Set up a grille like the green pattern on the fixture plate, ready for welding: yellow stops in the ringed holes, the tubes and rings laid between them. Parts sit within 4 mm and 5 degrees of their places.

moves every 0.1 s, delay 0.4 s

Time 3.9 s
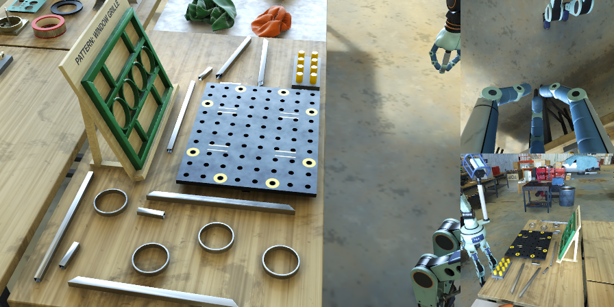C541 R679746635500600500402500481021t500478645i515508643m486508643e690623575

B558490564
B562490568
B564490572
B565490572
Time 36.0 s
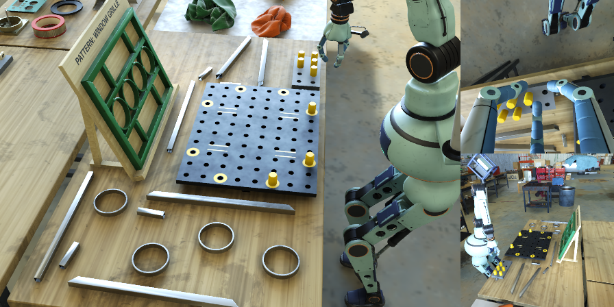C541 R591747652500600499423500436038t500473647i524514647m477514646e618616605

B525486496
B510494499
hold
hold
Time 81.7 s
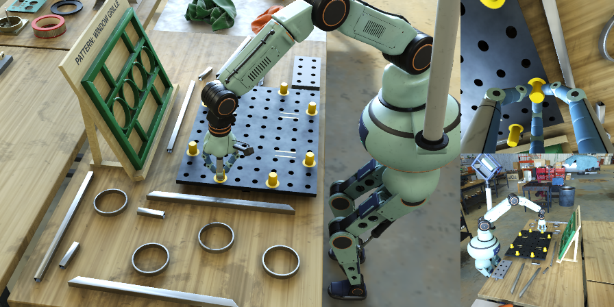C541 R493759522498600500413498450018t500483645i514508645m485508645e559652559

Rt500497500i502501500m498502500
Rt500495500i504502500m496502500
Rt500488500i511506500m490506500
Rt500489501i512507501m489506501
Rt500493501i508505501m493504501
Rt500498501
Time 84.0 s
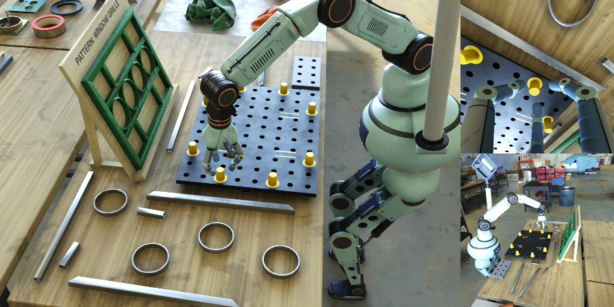C541 R494748517499600500404499527046t500469646i527515646m473515646e562649558

R500500494499528500500
R500500493499529500500
R500500493500529500500
R500500493500529500500
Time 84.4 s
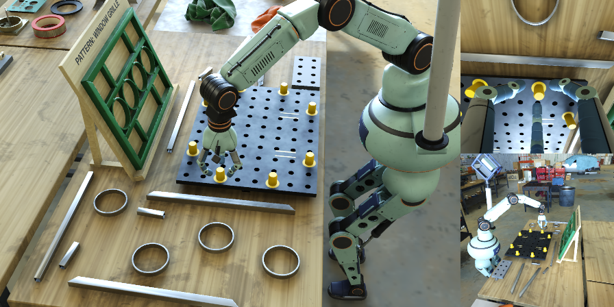C541 R494748514499600501424499565046t500469646i527515646m473515646e562651556

R500500493500529500500
R500501493500529500500
R500502493500529500500
R500506494500525500500
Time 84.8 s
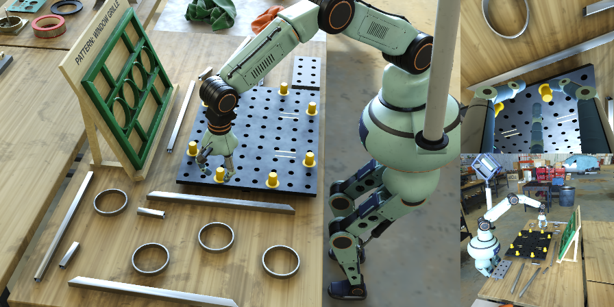C541 R494748511499600500459500591046t500469646i527515646m473515646e561652555

R500513495500521500500
R500524497500514500500
R500530499500508500500
R500527500
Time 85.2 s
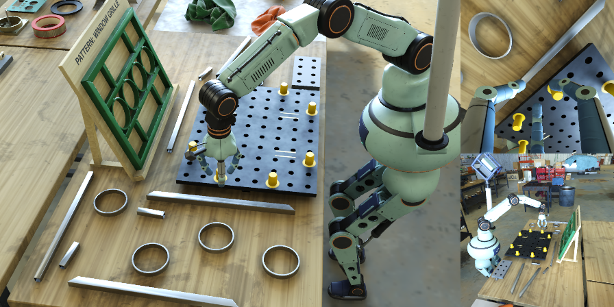C541 R494749508500600500495500600046t500469646i527515646m473515646e561654553

R500520500
R500510500
hold
hold
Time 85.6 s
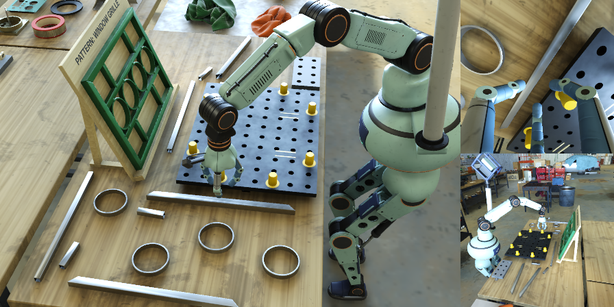C541 R494759507500600501514499599046t500469646i527515646m473515646e559659551

R500505500499500501500
R499510500
R499514499
R499514499
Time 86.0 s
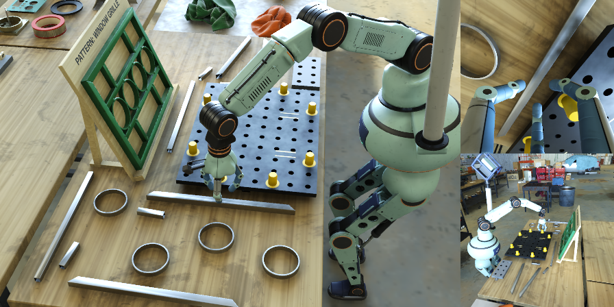C541 R494763507500600500514500599046t500469646i527515646m473515646e558661551

R500514500
R500510500
R500506500
hold
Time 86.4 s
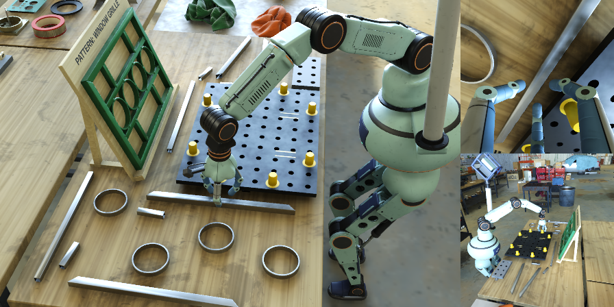C541 R494767507499600500514500599046t500469646i527515646m473515646e557663550

hold
hold
Rt500511500i490494500m510495500
hold
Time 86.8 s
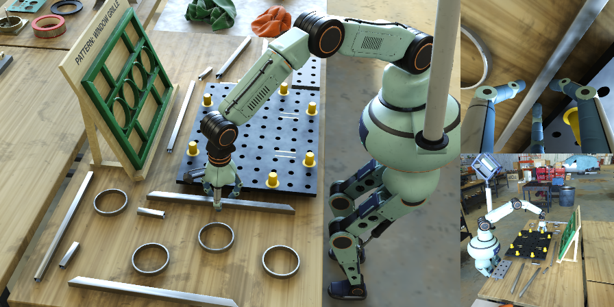C541 R493771507499600500514501599046t500469646i527515646m473515646e556666550

Rt500512500i490494500m510494500
Rt500502499i497498499m503498499
Rt500514493i483490490m516490490
Rt500526484i470482477m529482477
Rt500532479i467479470m533479470
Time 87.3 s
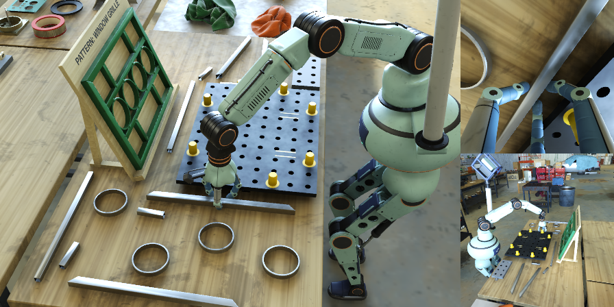C541 R493771507499600500514501599029t500478647i520511647m481512647e556665550

Rt500531480i475481476m525481476
Rt500533480i476480478m524480478
hold
R500494500
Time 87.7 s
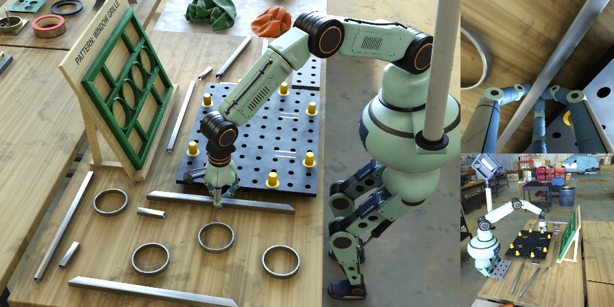C541 R493771507499600500514500599013t500479646i506509641m494509640e556666550

R500486500i477479477
R501476500m524479477
R501465500
R502459503500498500500i476480476
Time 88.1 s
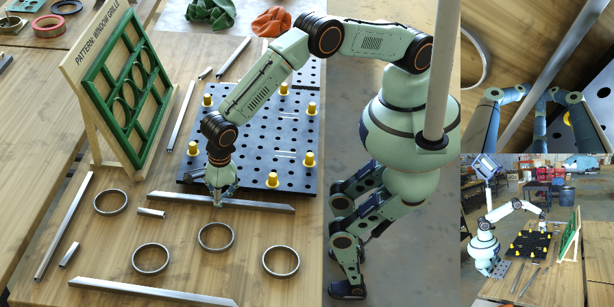C541 R493771507499600500514500599012t500480646i505510641m495510641e556666550

R506457507500495500500
R514466515500490500500
R523481523500484500500
R529492529500479499500
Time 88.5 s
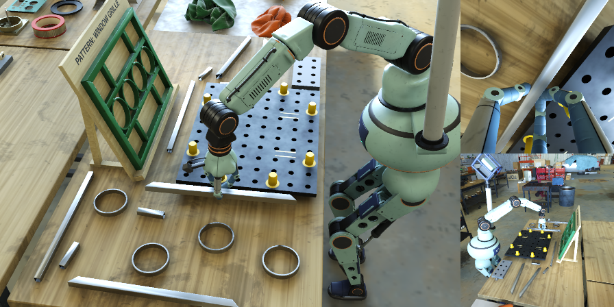C541 R494757507499600500513501599012t500480646i505510641m495510641e559657552

R532497532500477499500
R532498532500477499500
R532499532500477500500
R531499532500477500500
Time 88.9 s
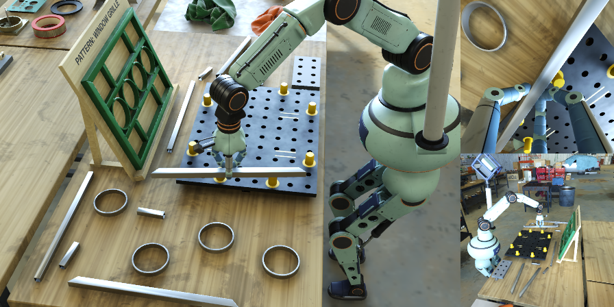C541 R501748515499600499495501600012t500480646i505510641m495510641e565647557

R531498532500477499500
R532498532501477499500
R533499532501477500500
R532499532500478500500
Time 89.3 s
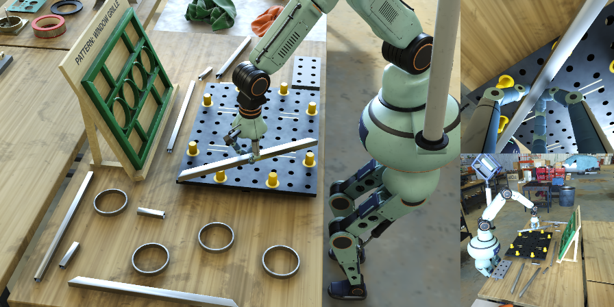C541 R515748529499600499461501592012t500480646i505510641m495510641e573634566

R532499533500477499500
R532499532500477499500
R532499532500477499500
R531499532501477499500
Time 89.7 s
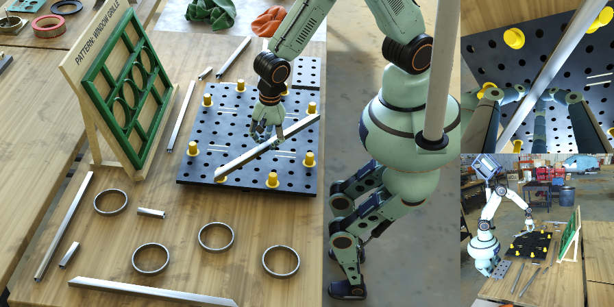C541 R531748545499600499429500570012t500480646i505510641m495510641e584623576

R531499531501477500500
R527500527500480500500
R523501523500483499500
R516504516500488499500
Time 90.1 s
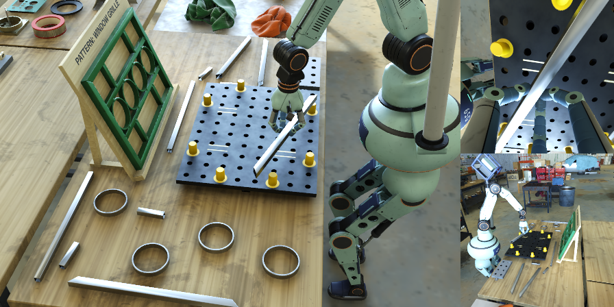C541 R543748557500600498411500545012t500480646i505510641m495510641e590618581

R509508509500493500500
R504507504501497500500
R501503501
R500500500
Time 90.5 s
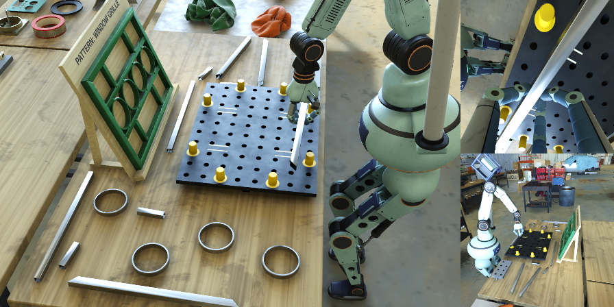C541 R554749569500600498401500517012t500480646i505510641m495510641e599614587

hold
hold
R500500500499500499500
R499502501499500498500
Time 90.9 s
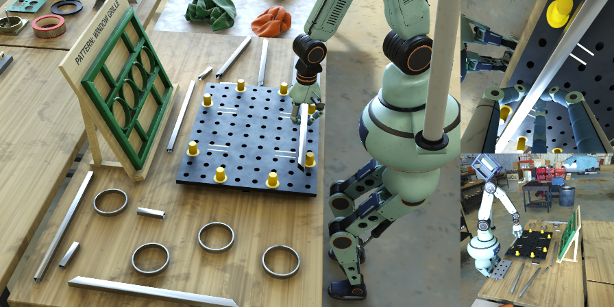C541 R555751570500600499401500514012t500480646i505510641m495510641e598615587

R498504501499501498500
R499504500
R500504500
R500504500
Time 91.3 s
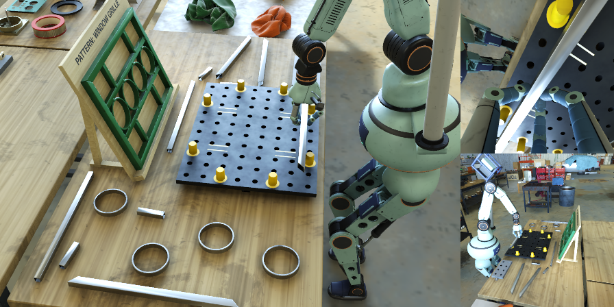C541 R555752570501600498401501514012t500480646i505510641m495510641e597615587

R500504500
R500504500
R500504500
R500504500
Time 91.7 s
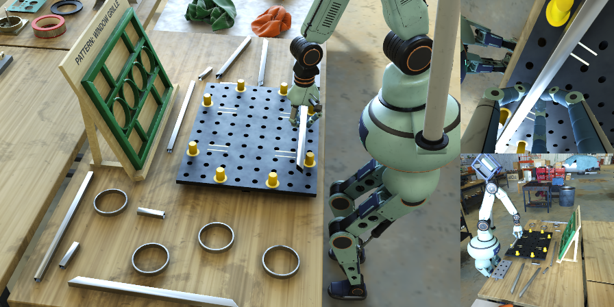C541 R555754570502600498401503515012t500480646i505510641m495510641e594616586

R501504500
R501504500
R500504500
R500505500
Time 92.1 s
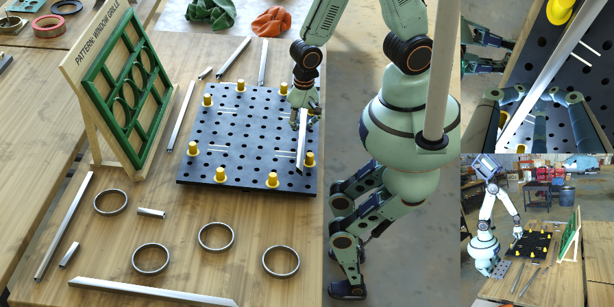C541 R555756570502600498401503515012t500480646i505510641m495510641e592617586

R500505500
R500504501
R500504500
R501504500
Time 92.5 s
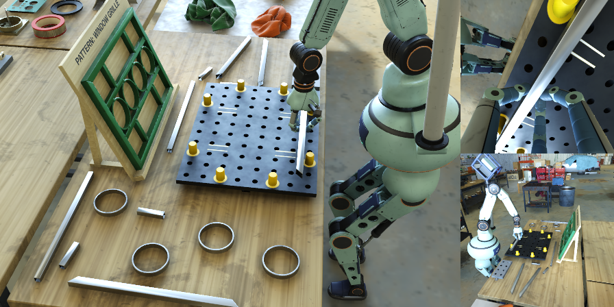C541 R555759570502600498401502515012t500480646i505510641m495510641e590618585

R502503500
R504501500
R504500499
hold
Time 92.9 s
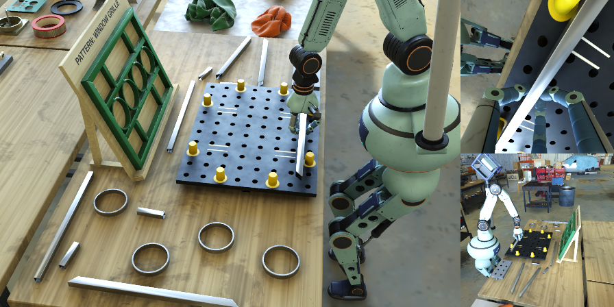C541 R555761570502600498401502515012t500480646i505510641m495510641e588619585

hold
R501501500t500525486i481485483m519485484
Rt500509496i493494495m507494495
Rt500499500i501500500m499500500
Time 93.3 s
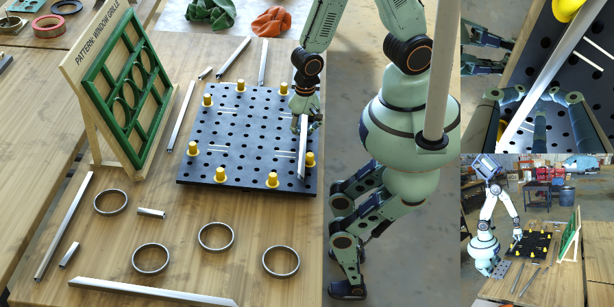C541 R556762570502600498401502515012t500480646i505510641m495510641e587620584

Rt500497500i502501500m497501500
Rt500495500i504502500m496502500
Rt500489500i515505503m485505503
R500500500i519506504m481506504
Rt500495501i519504505m480504505
Ri509501503m490501503
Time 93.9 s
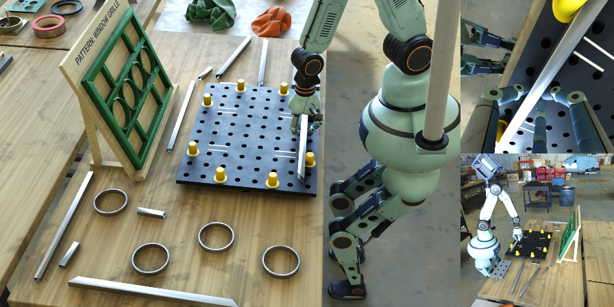C541 R556762570502600498401503515017t500478646i507512642m493512641e587620584

Ri503499501m497499501
R500499500
R500492500
R499483502m500499500
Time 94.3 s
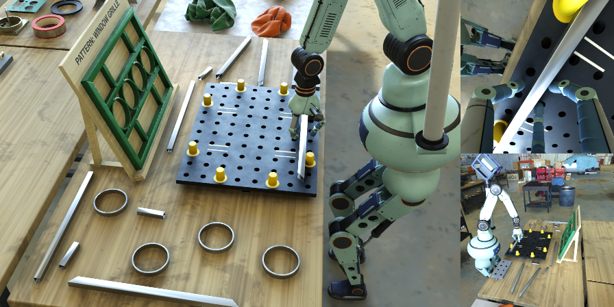C541 R556762570502600498401503515046t500468646i526517646m474517646e587620584

R496473510
R492469521500501500500
R485477536500502500500
R480489549500503499500
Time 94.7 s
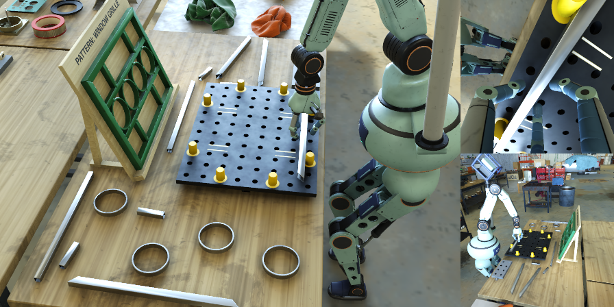C541 R556758570502600498401503515046t500469647i527516647m473516646e591618586

R477496556501503499500
R476500559501503500500
R477501558501503501500
R477501558502503501500
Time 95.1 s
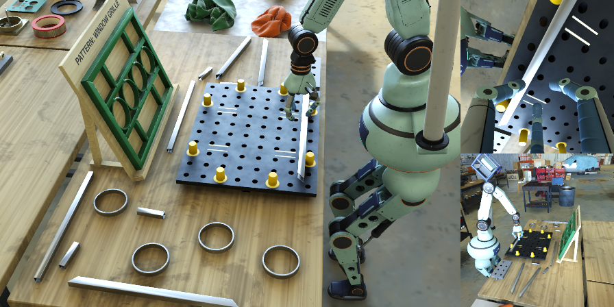C541 R551749582502600497402502517046t500469647i527516647m473515646e598614590

R476501559502503500500
R477502558501504500500
R477502559501504501500
R476501560502503501500
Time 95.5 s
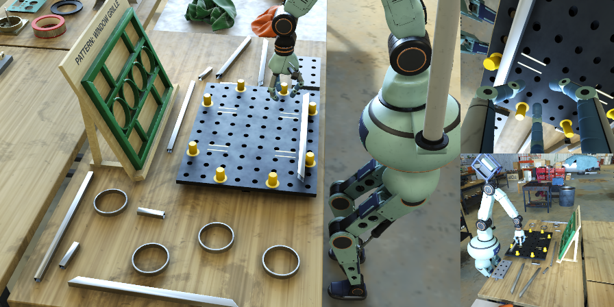C541 R541748607502600497402503522046t500469647i527516647m473515646e593617597

R477501558502503500500
R477501557501503500500
R477501558501503501500
R477501558501503501500
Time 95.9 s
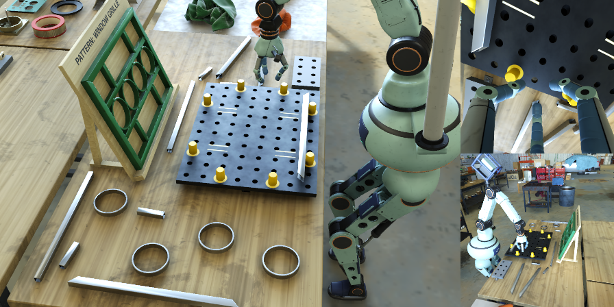C541 R530749635501600498404502527046t500469647i527516647m473515646e583624610

R477501557501504500500
R476502558502504500500
R476502558502503501500
R477502558501503501500
